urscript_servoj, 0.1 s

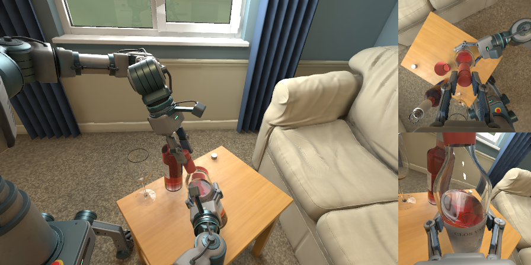R joints 70 29 -78 72 -35 40 -117, 593 28 648, 7 96 -28, 93 4 37, 72. L joints 94 29 -73 115 65 -93 53, 533 36 804, 36 -15 -92, -45 -89 -4, 30. Torso joints 161. Camera 517 -371 1174, 10 80 -59, 99 -10 4
servoj([1.2181, 0.4993, -1.3650, 1.2587, -0.6153, 0.6993, -2.0428]) # right
rq_move(63) # right
servoj([1.6351, 0.4977, -1.2749, 1.9998, 1.1346, -1.6231, 0.9304]) # left
rq_move(176) # left
set_torso([0.161])

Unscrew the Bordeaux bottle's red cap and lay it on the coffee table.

servoj([1.2234, 0.5014, -1.3672, 1.2612, -0.6126, 0.6986, -2.0315]) # right
rq_move(89) # right
servoj([1.5711, 0.4786, -1.2003, 1.9991, 1.1091, -1.6793, 1.3786]) # left
rq_move(254) # left
